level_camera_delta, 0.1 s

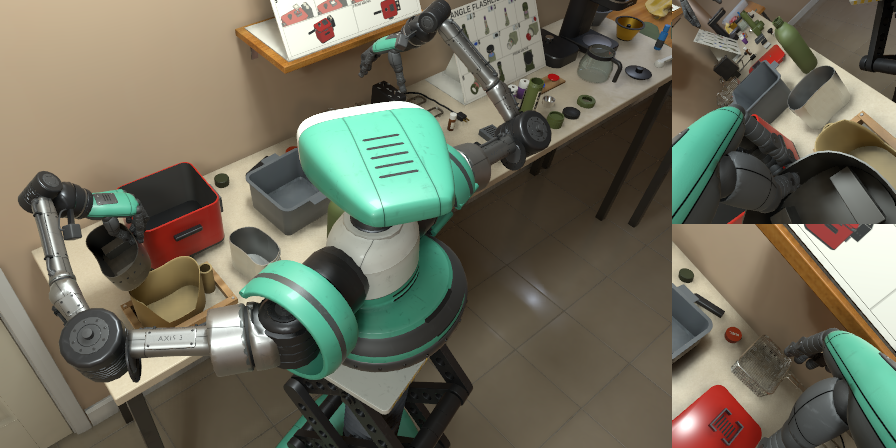R 141 803 1276, 0 100 0, -81 0 59, 96, tips 15 -12 123, 21 106 124, 4 106 125, -13 107 122, -28 104 102. L -385 920 842, 13 99 9, -84 16 -52, 0, tips 16 -38 124, 22 -50 126, 4 -49 124, -12 -47 122, -27 -49 109. Base. Camera 1985, 2 72 70, 100 -3 0

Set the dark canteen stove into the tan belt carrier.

R500500500 L518506486500534499500t504468484i497520490m501507496r500503498l500500500 B500500500
